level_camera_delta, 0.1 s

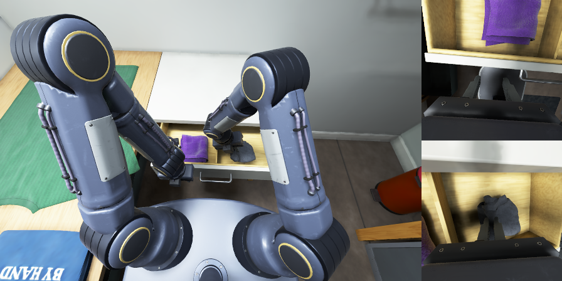R 105 725 369, 40 91 7, 91 -40 -6, 9. L -112 692 230, 0 100 10, 100 0 -5, 50. Base. Head 3 60. Camera 1445, 0 87 50, 100 0 0

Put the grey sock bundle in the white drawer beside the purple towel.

R495501500501500501540 L500500500 B500500500
